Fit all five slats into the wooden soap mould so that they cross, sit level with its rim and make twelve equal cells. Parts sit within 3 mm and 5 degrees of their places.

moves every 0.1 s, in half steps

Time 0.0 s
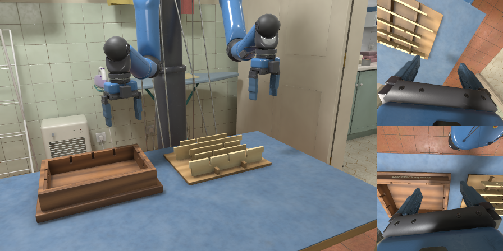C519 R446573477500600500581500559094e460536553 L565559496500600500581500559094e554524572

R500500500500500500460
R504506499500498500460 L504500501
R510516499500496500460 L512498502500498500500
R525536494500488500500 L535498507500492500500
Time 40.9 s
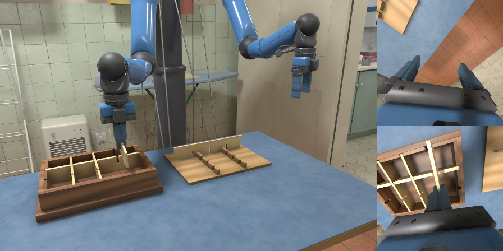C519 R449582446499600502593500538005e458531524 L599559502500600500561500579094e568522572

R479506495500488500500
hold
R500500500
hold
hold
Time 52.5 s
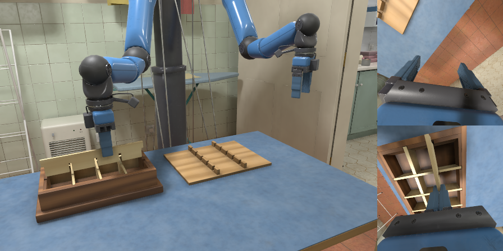C519 R443583435501600501541500409005e454526513 L599559502500600500561500579094e568522572

R500500502
hold
hold
R502502502
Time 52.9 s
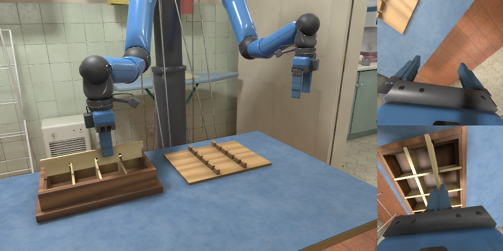C519 R443583435501600501541500409005e454526514 L599559502500600500561500579094e568522572

R502506502
R502512502
R500518502
R500522502
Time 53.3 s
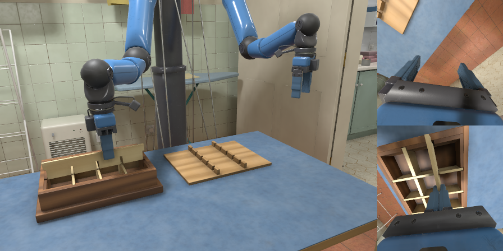C519 R443586435501600501541500409005e454527514 L599559502500600500561500579094e568522572

R500522500
R500520500
R500514500
R498508500
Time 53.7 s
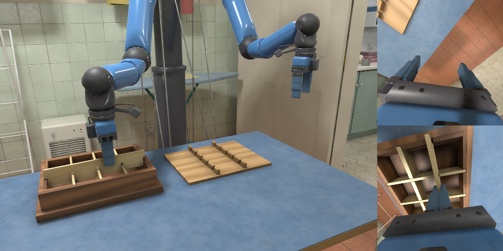C519 R443591435501600501541500409005e454527514 L599559502500600500561500579094e568522572

R496504499
R496506499
R500508500
R500514500
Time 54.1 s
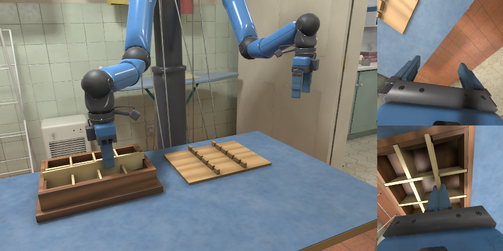C519 R443592435501600501541500409005e454526513 L599559502500600500561500579094e568522572

R500518502
R500520502498500500500
R500520502498500502500
R500514502
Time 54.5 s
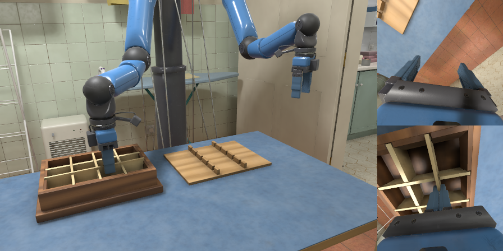C519 R443597435501600500541500409005e454526513 L599559502500600500561500579094e568522572

R500508500
R500504500
hold
hold
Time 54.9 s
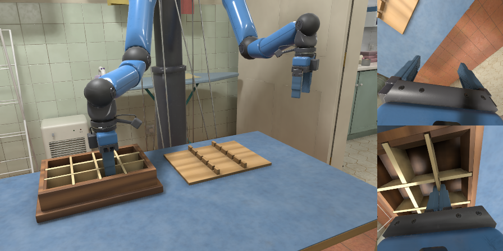C519 R443598435500600500541500409005e454526513 L599559502500600500561500579094e568522572

R500502500500500500521
hold
hold
hold
hold
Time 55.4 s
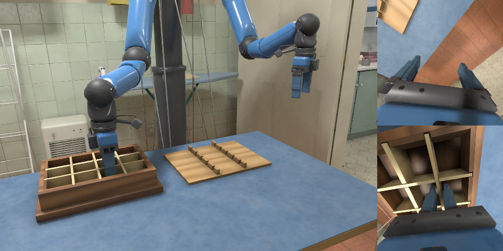C519 R443598435500600500541500409026e454526513 L599559502500600500561500579094e568522572

hold
R500496502
R500488502
R500476500
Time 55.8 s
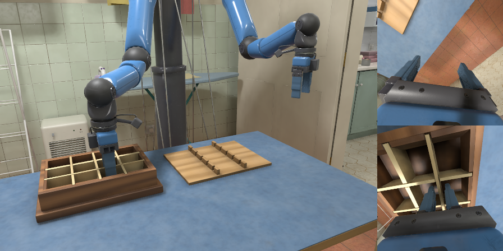C519 R443597435500600500541500409026e454527514 L599559502500600500561500579094e568522572

R500452500
R500430500500500500540
R500418500500500500540
R500416500500500500540
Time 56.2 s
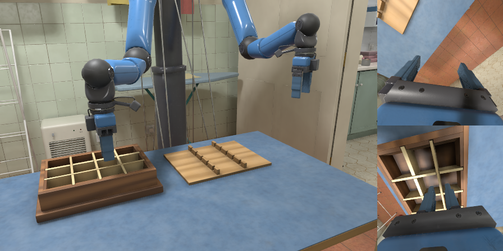C519 R443583435500600499541499409026e455527515 L599559502500600500561500579094e568522572

R500418500502500500540
R500424500502500500540
R500444500500500500540
R500468500500500500538
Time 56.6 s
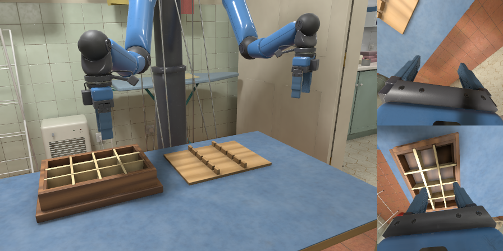C519 R443567435500600499541499409066e454526513 L599559502500600500561500579094e568522572

R500486500
hold
hold
hold
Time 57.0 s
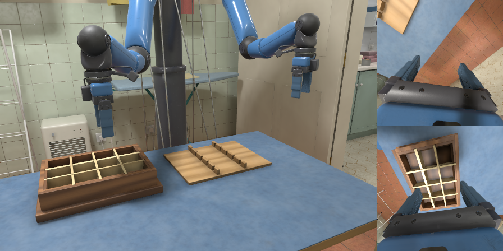C519 R443565435500600500541500409094e454526512 L599559502500600500561500579094e568522572

hold
hold
hold
hold
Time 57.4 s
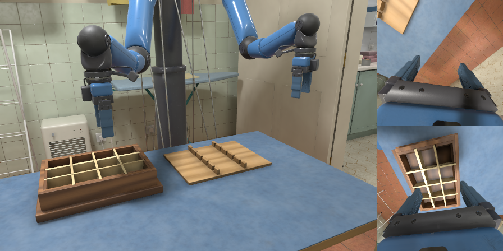C519 R443565435500600500541500409094e454526512 L599559502500600500561500579094e568522572

hold
hold
